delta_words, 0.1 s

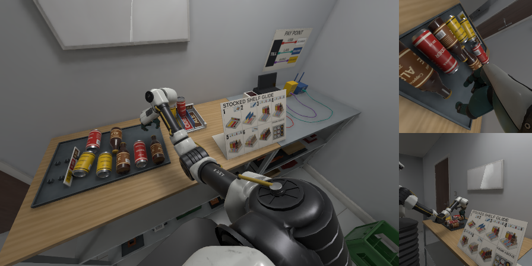R -249 491 533, -10 95 28, -93 1 -36, 23, tips 15 20 124, 15 74 125, 6 44 75, -10 40 66, -22 39 60. Base. Head -40 43. Camera 602, 1 70 71, 100 -2 0

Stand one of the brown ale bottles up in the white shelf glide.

R left 3 down 7 near 12 tipnear 2 ccw 1 open 1t500499500i500501500m500500500r500500500l500500500 B500500500 E501500
